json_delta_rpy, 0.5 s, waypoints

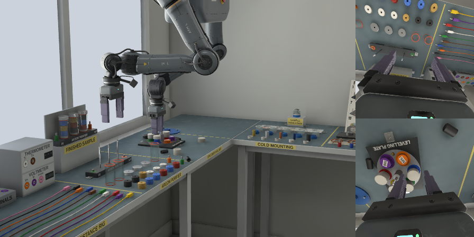R 282 -186 80, 1 -1 -100, -2 100 -1, 47. L 200 350 247, 0 0 -100, 0 100 0, 94. Base. Camera -929 2206 662, 41 -89 -19, -91 -42 -1

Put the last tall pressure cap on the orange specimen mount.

{"right": {"position": {"x": -136.9, "y": 91.0, "z": -21.8}, "rotation": {"roll": 0.2, "pitch": 0.3, "yaw": 27.6}}, "left": {"position": {"x": 0.0, "y": 0.3, "z": 0.1}}, "base": {"forward": -0.2, "left": -0.1, "turn_left": 0.0}}
